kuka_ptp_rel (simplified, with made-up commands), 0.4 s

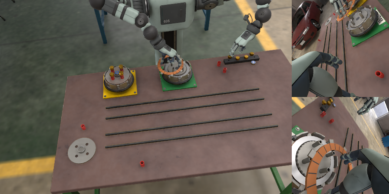R joints 139 37 51 127 29 -9 -70, 417 -62 139, 11 -6 -99, 32 95 -2, 81, tips 10 -4 105, 19 91 104, 2 90 105, -8 34 55. L joints 154 71 40 112 56 -35 -101, 425 288 168, 0 -1 -100, -48 88 -1, 75, tips 13 5 104, 20 -83 105, 5 -83 105, -8 -34 55. Torso joints 661. Base. Camera 1364 -195 1052, -63 -1 -78, 9 99 -9

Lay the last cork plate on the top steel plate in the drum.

R: PTP_REL {A1 -2.30, A2 -5.94, A3 2.46, A4 2.56, A5 -2.01, A6 4.82, A7 3.49}
L: PTP_REL {A1 0.00, A2 -0.02, A3 0.03, A4 0.07, A5 -0.01, A6 0.03, A7 0.08}
